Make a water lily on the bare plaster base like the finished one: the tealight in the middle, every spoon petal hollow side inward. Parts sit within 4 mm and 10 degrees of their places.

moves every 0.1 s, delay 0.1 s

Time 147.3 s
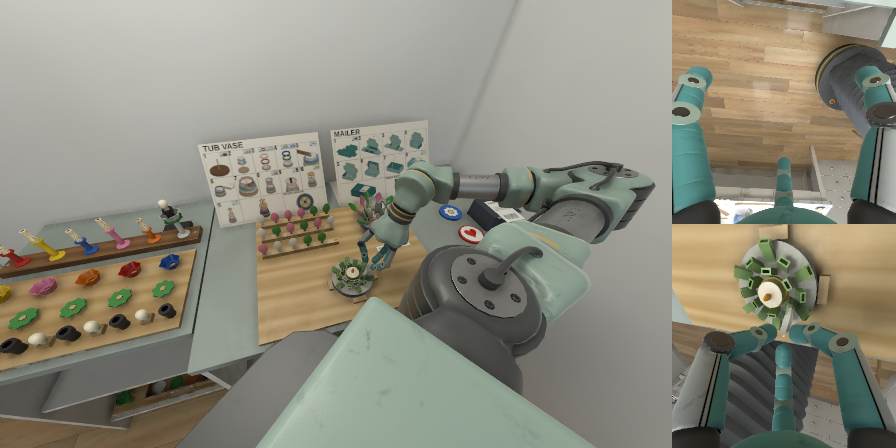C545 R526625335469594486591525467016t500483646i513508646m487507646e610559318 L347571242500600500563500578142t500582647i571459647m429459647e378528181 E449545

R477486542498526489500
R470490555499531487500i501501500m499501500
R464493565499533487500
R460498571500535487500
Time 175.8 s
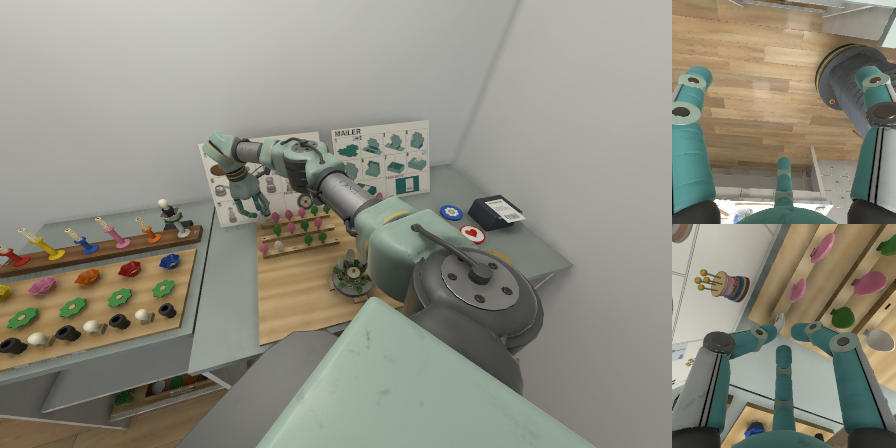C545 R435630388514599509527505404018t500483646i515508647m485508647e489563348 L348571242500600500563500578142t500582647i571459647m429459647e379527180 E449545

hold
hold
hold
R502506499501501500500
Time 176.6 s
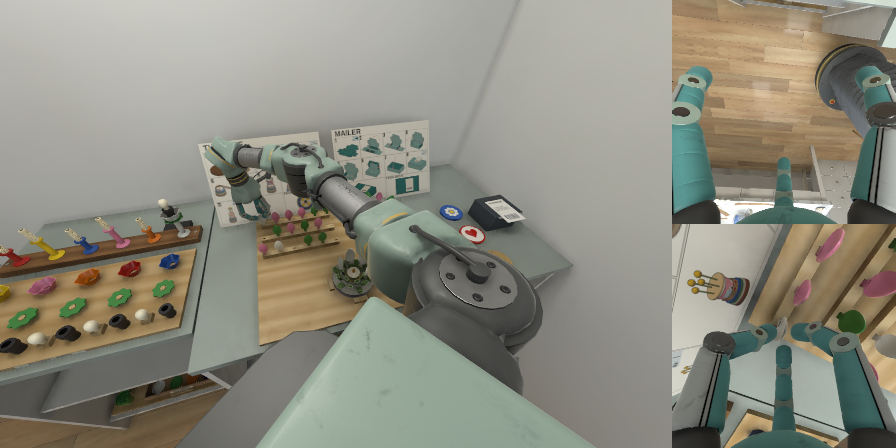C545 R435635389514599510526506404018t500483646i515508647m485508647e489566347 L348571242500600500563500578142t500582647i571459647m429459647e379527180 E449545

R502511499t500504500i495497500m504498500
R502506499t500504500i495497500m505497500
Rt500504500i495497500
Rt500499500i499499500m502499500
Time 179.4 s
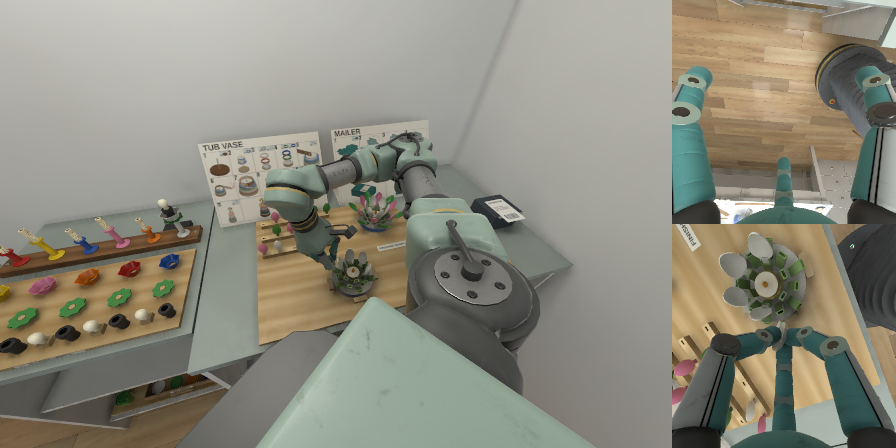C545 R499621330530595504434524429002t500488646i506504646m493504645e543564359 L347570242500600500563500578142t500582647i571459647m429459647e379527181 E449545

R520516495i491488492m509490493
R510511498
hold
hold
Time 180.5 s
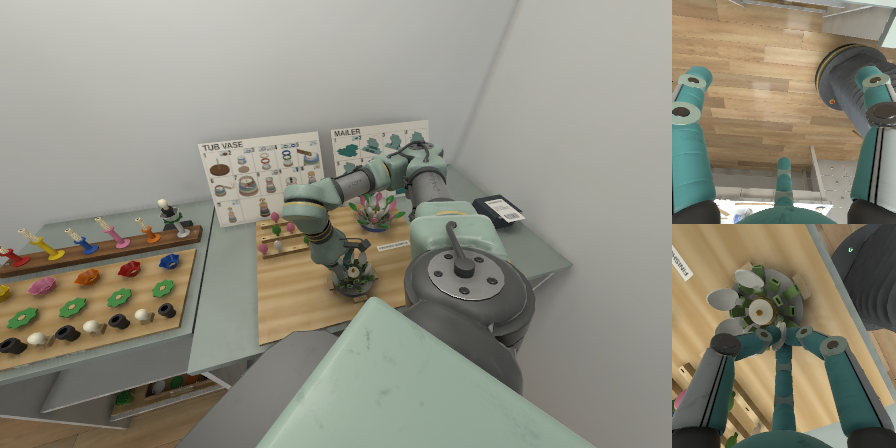C545 R506627328532595503430526433003t500488646i507504645m493504645e550568358 L347570242500600500563500578142t500582647i571459647m429459647e379527181 E449545

R501505499
R502505500t500514492i493489493m507490494
R502505500
R502505501
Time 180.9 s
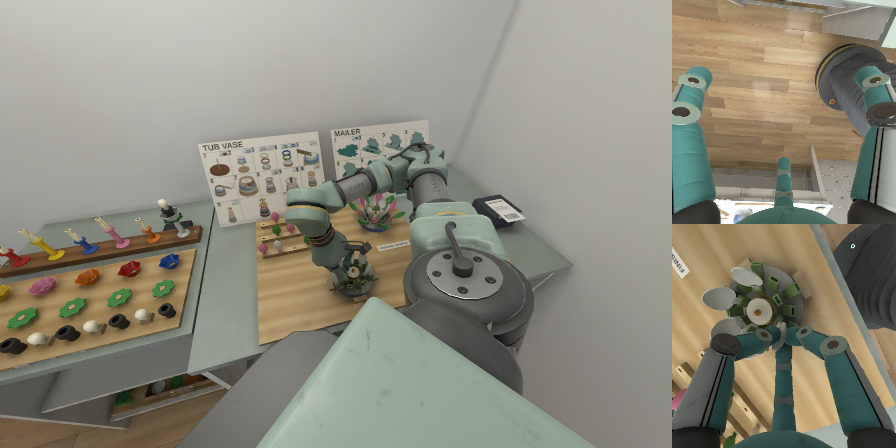C545 R506629328530595504431525432003t500488646i507504645m493504645e551569358 L347570242500600500563500578142t500582647i571459647m429459647e379527181 E449545

R502506500
R502506500
R502506500
R501505500
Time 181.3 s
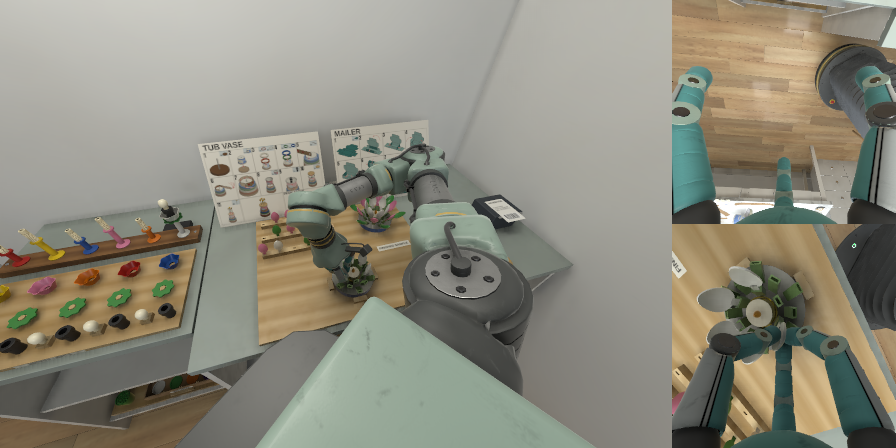C545 R506631328530595504431525432003t500488646i507504645m493504645e551570357 L347570242500600500563500578142t500582647i571459647m429459647e379527181 E449545

R501505500
R501503500
hold
hold
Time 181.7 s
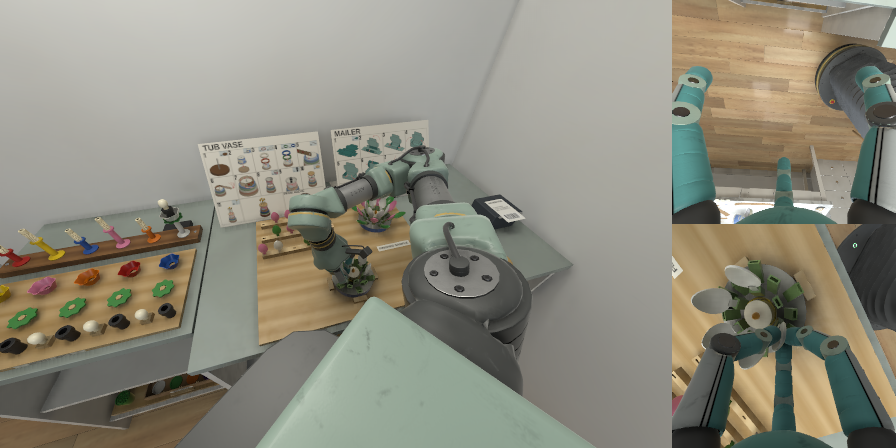C545 R507633328530595504431525432003t500488646i507504645m493504645e552571357 L347570242500600500563500578142t500582647i571459647m429459647e379527181 E449545

Rt500515492i494489494m506489494
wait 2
Rt500508496i497494497m503495497
R501498499t500500499i499500500m501500500
Rt500498500i501501500m499501500
R500497499t500498500i503501500m497501500
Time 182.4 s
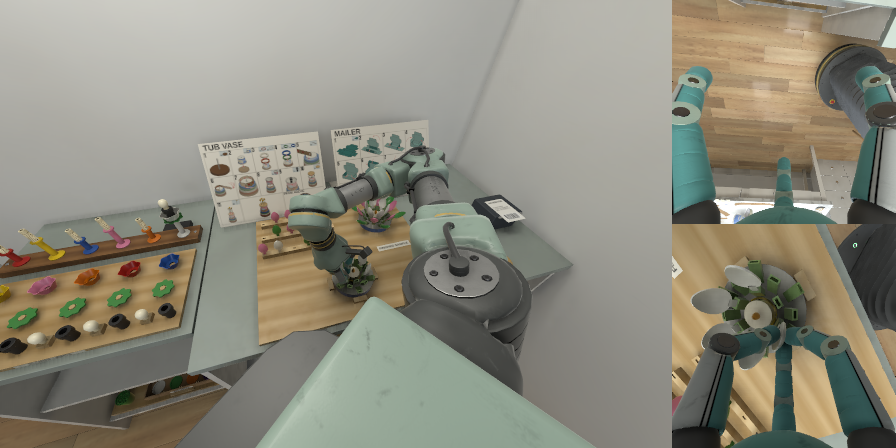C545 R507633328530595504431525432005t500486646i507504646m492504646e552571357 L347570242500600500563500578142t500582647i571459647m429459647e379527181 E449545

R499492498t500497500i504502500m496502500
R498486497
R497479497i503502500m497502500
R496474499500498501500i504502500m497502500
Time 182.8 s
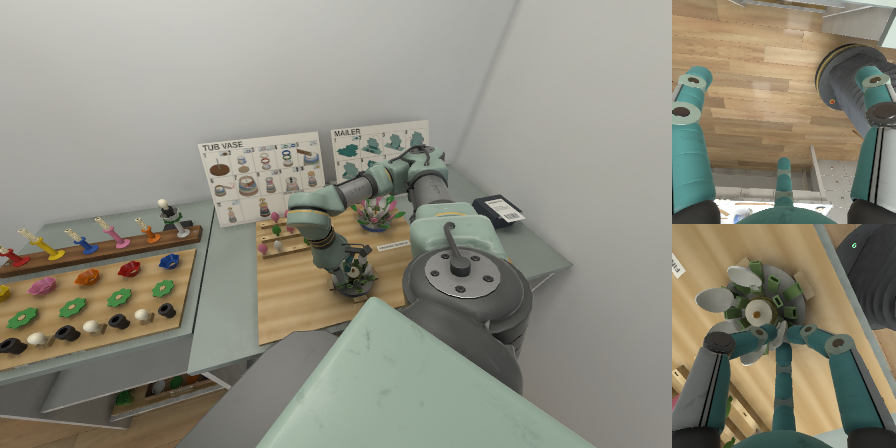C545 R506630328530595504431525432012t500483646i511506646m489506646e551570357 L347570242500600500563500578142t500582647i571459647m429459647e379527181 E449545

R495475506499493502500i504502501m497502501
R493478516497486504500i503502501
R490483530494478505500m498501501
R487486543493471507500
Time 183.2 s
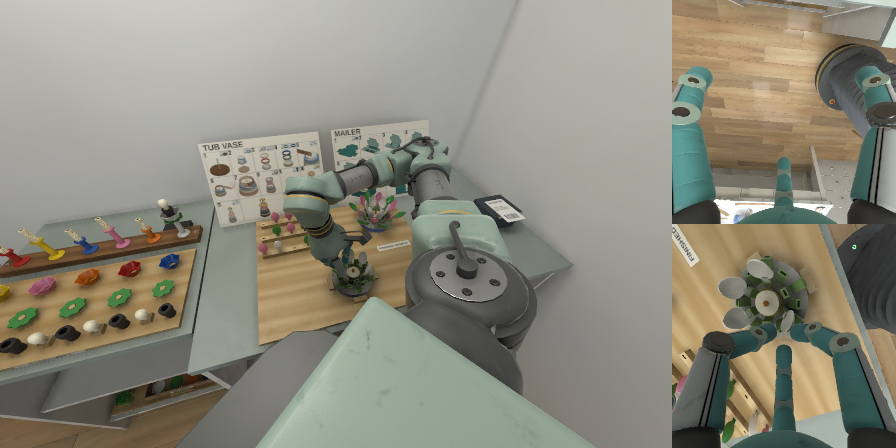C545 R504623331527596505436522426017t500483646i514508646m486508646e551566358 L347570242500600500563500578142t500582647i571459647m429459647e379527181 E449545

R483490557493467508500
R479494569493464509500
R477499577494462509500
R476503581496462510500
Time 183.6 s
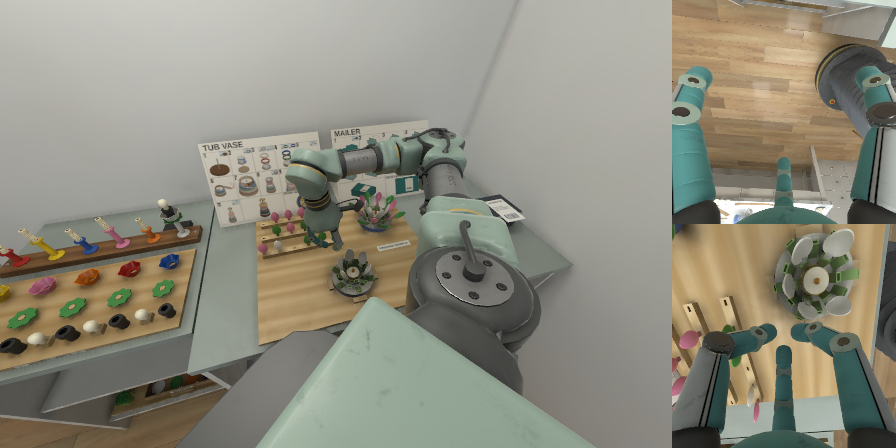C545 R498621349517598505465510407018t500483646i514508646m485508646e557561357 L347570242500600500563500578142t500582647i571459647m429459647e379527181 E449545

R478508577497462510500
R480512571499463510500
R483515558500466508500
R486517546501471507500
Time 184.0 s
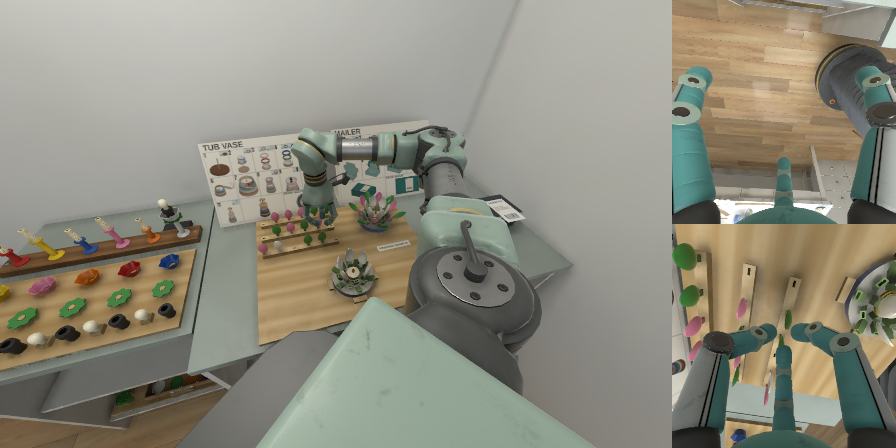C545 R490623373505600504505504400018t500483646i514508646m485508646e557561357 L347570242500600500563500578142t500582647i571459647m429459647e379527180 E449545

R490517530501480505500
R494516519
R497510509
R499505503
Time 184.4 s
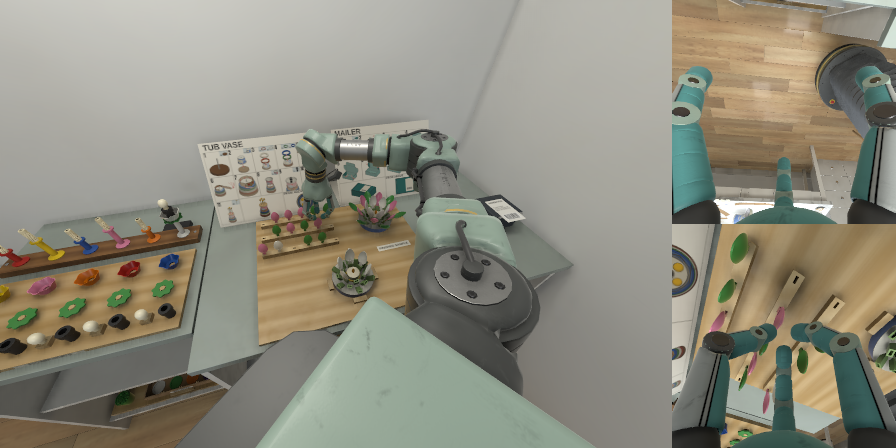C545 R487629384498600505526505404018t500483646i514508646m485508646e554563357 L347570242500600500563500578142t500582647i571459647m429459647e379527180 E449545

R500501500500499500500
hold
hold
hold
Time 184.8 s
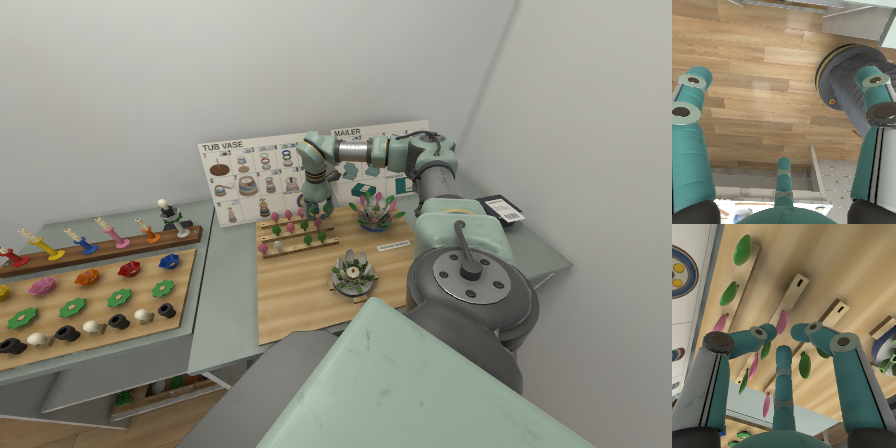C545 R486630385498600505527505404018t500483646i514508646m485508646e554563357 L347570242500600500563500578142t500582647i571459647m429459647e379527180 E449545

R500505498501500500500
R500512499
R500518499
R500519500501500500500t500503500i497498500m503498500
R500516500t500504500i496498500m504498500
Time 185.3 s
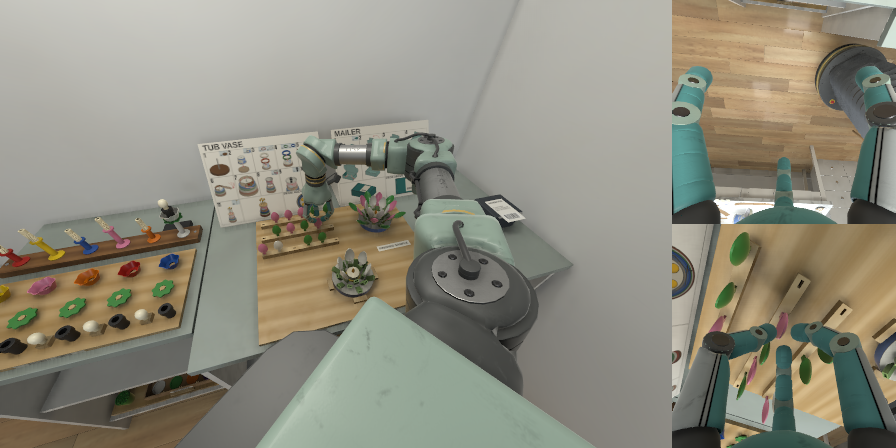C545 R486634385498600506527506404018t500483646i514508646m485508646e553565357 L347570242500600500563500578142t500582647i571459647m429459647e379527180 E449545

R500511499m504498500
R500506499t500504500i496497500m504498500
Rt500504500i496497500m504498500
Rt500504500i496497500m504498500
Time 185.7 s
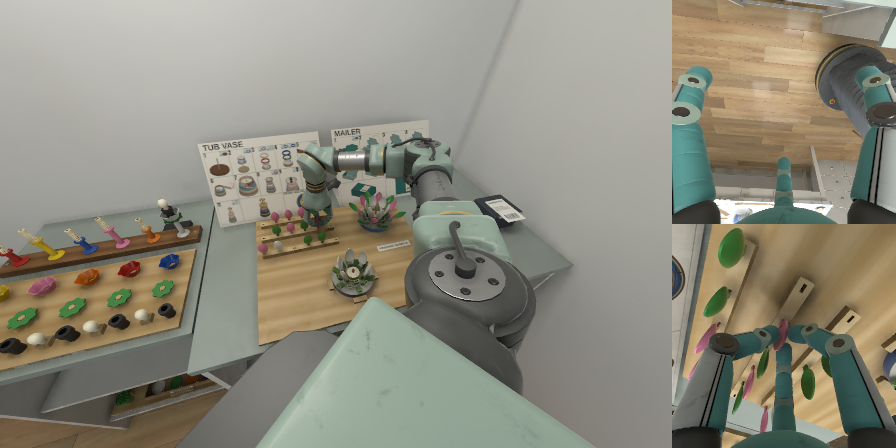C545 R486638385498600506527506404010t500487646i511506647m489506647e553567357 L347570242500600500563500578142t500582647i571459647m429459647e379527180 E449545

Rt500502499i497498498m503498498
Rt500506496i492495494m508494494
R501498499t500511493i486491490m514491490
R501491499t500513493i486491490m514491490
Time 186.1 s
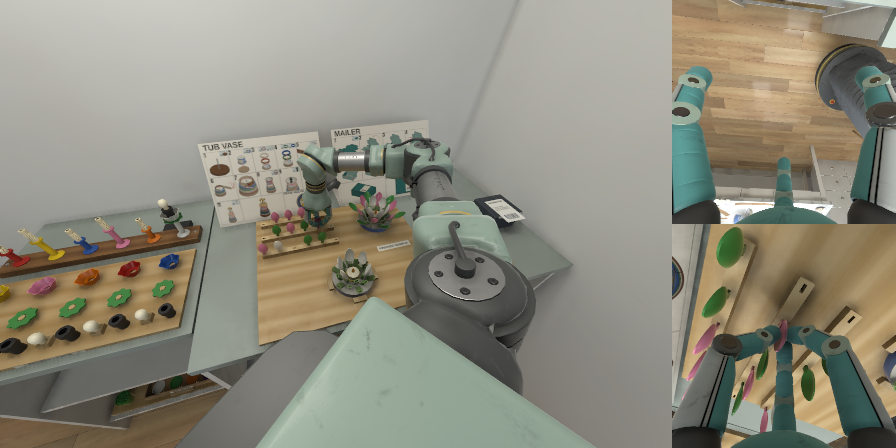C545 R486639385498600506527507404005t500488647i508505646m492506646e553567357 L347570242500600500563500578142t500582647i571459647m429459647e379527180 E449545

R501483498i488491492m512491492
R503478496500499501500
R507477493500496502500
R513480489499488504500i489491492
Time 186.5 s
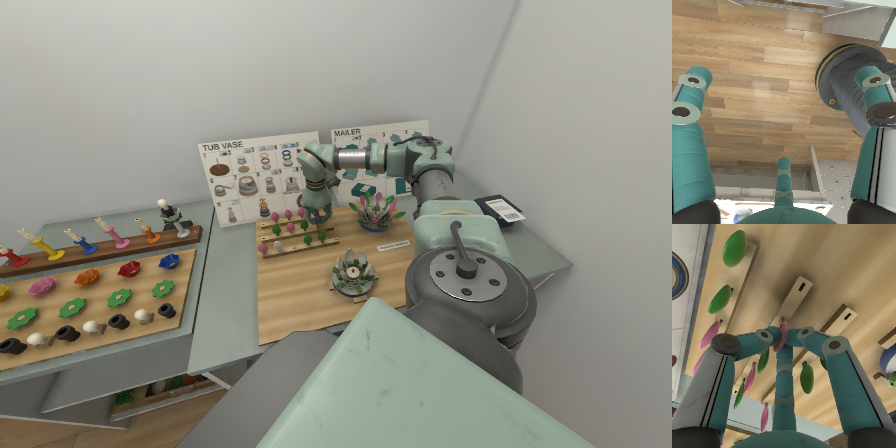C545 R486635385498600506527507404003t500489646i506505645m493505645e554566357 L347570242500600500563500578142t500582647i571459647m429459647e379527180 E449545

R520484484499479507500
R530486477500469510500
R540487470501463513500i490490492
R551487461502458515500
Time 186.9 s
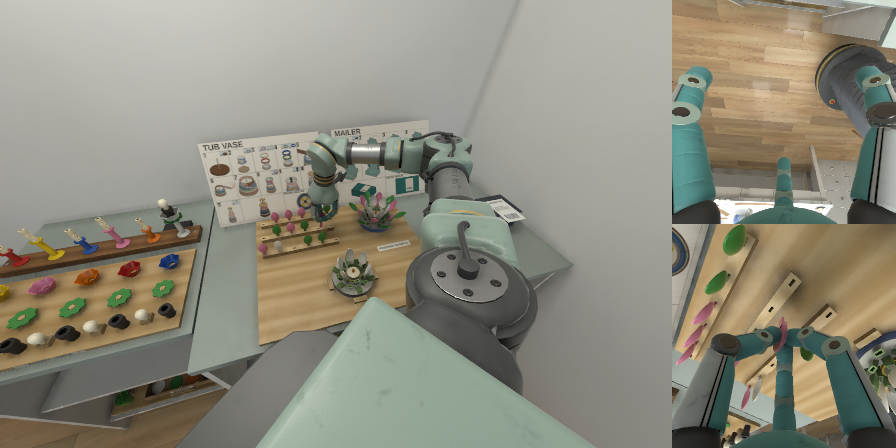C545 R491630381491599505544508411003t500488646i506505645m493505645e564563355 L347570242500600500563500578142t500582647i571459647m429459647e379527180 E449545

R559487454504455517500m511490492
R566488448507455518500
R568489446509455518500e579472433
R565491447511457518500
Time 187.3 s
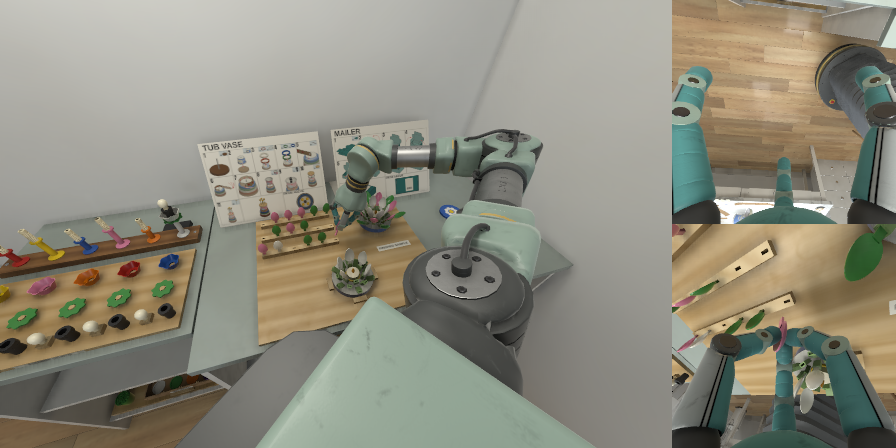C545 R508626368473596500578522441003t500488646i507504645m493504645e589556341 L347570242500600500563500578142t500582647i571459647m429459647e378527180 E449545

R559493450512458519500i491490493m510490493
R551498456513461519500
R542501463514464518500
R531505470513471515500e524503456
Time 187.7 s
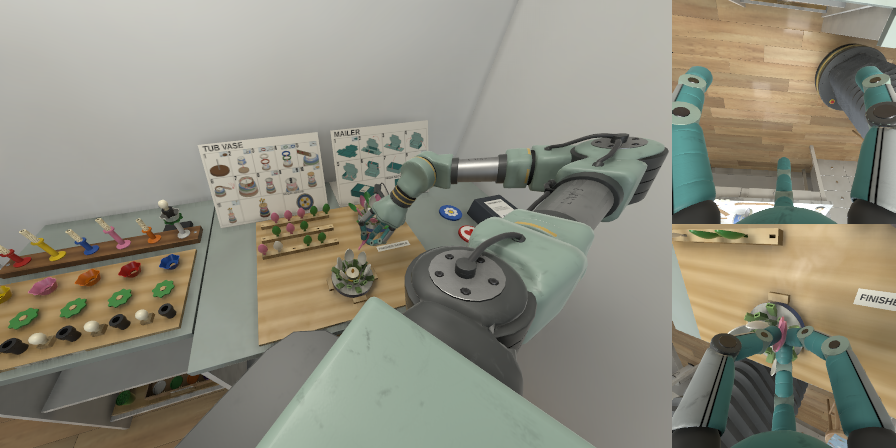C545 R527625352455589494589544485003t500488646i507504645m493504645e610548318 L347571242500600500563500578142t500582647i571459647m429459647e378527181 E449545

R521509476511478511500e516508469
R510513483507486507500e508511484
R501514488
R497511493
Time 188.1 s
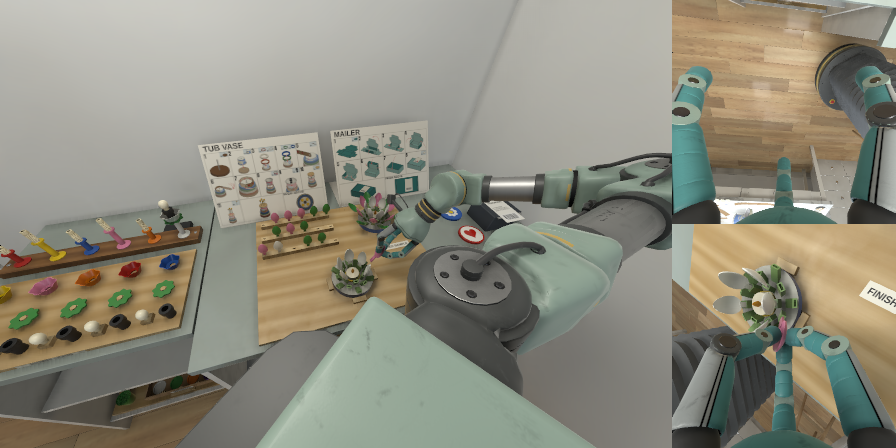C545 R535627344444583491581556515003t500488646i507504645m493504645e617550306 L347571242500600500563500578142t500582647i571459647m429459647e378528181 E449545

Rt500513493i492489494m509490493
hold
hold
R501499499
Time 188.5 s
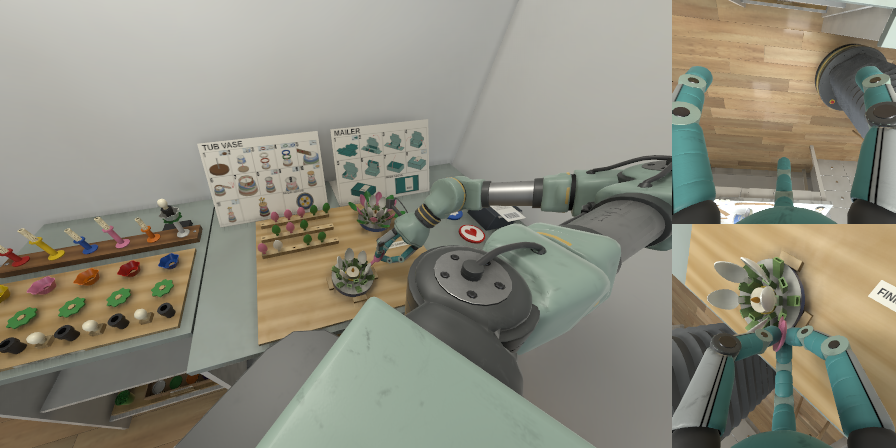C545 R535629342444582491580557518003t500488646i507504645m493504645e617550306 L347570242500600500563500578142t500582647i571459647m429459647e378527181 E449545

hold
R500500499
R500502499499500499500
R499503498
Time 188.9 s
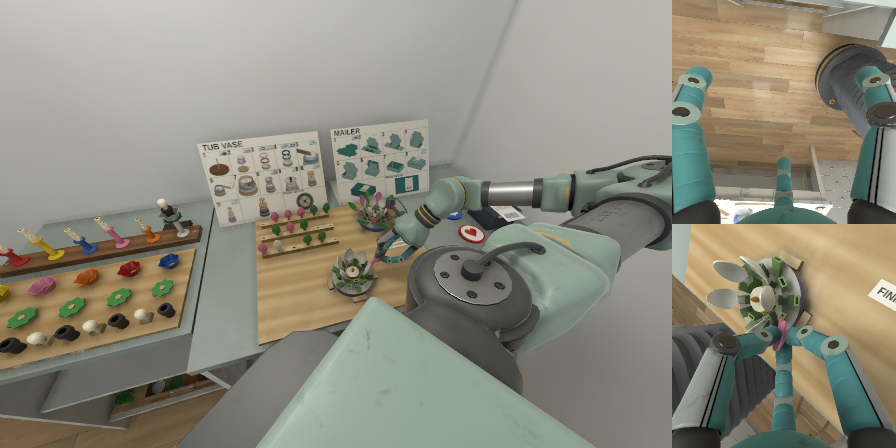C545 R535629342444582490580557518003t500488646i507504645m493504645e616550306 L347570242500600500563500578142t500582647i571459647m429459647e378527181 E449545

R498504498
R497504498t500514492i493489493m508490493
R497504498
R497505498
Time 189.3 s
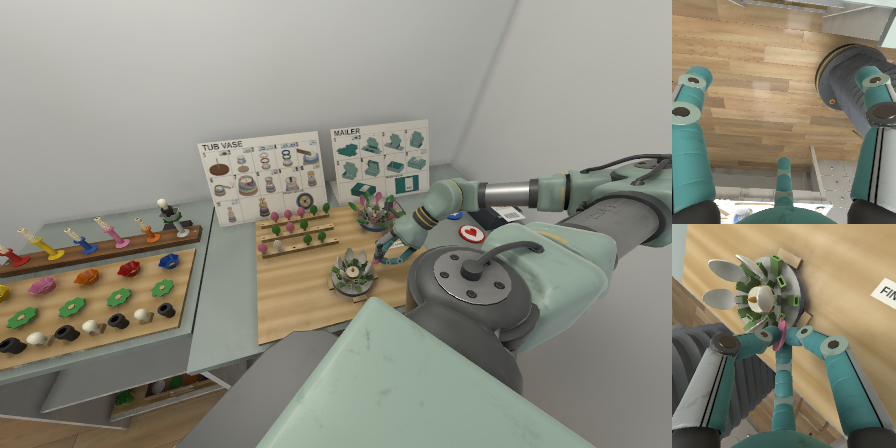C545 R534631342445583490581556518003t500488646i507504645m493504645e616550308 L347570242500600500563500578142t500582647i571459647m429459647e378527181 E449545

R497505498
R497505498
R497504498
R497504498i494490494m507490494
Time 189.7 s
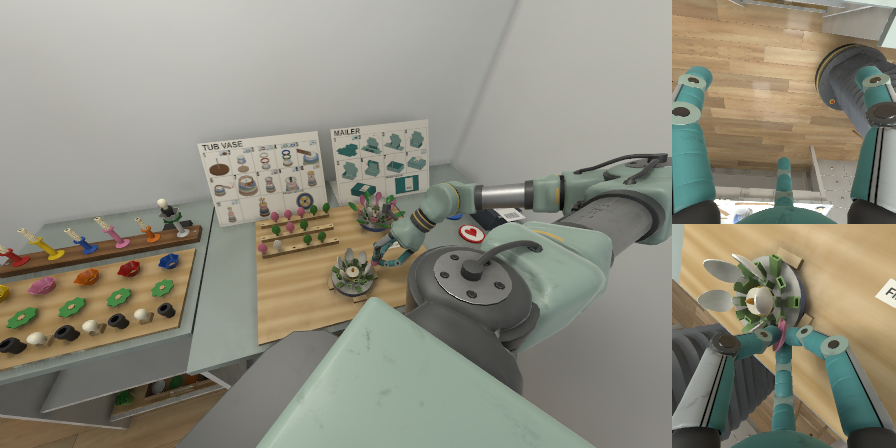C545 R533633341445583490581556518003t500488646i507504645m493504645e615551309 L347570242500600500563500578142t500582647i571459647m429459647e378527181 E449545

R497504498
R497504498
hold
hold
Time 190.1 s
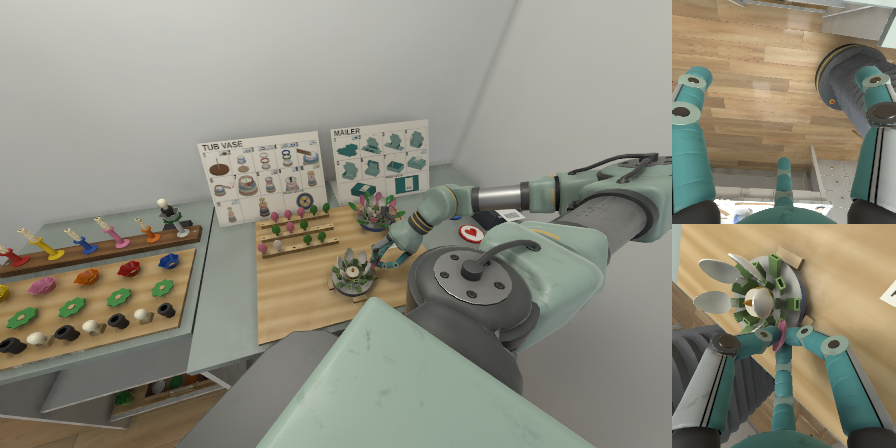C545 R532635341445583490581556517003t500488646i507504645m493504645e614551310 L347570242500600500563500578142t500582647i571459647m429459647e378527181 E449545

hold
Rt500512494i494493496m506493496
R501498499t500505498i498497499m502497499
Rt500499500i501500500m499500500
R501497499t500498500i502501500m498501500
R503493500t500497499i503501499m497501499
R506488501t500497500i504501500m497502500
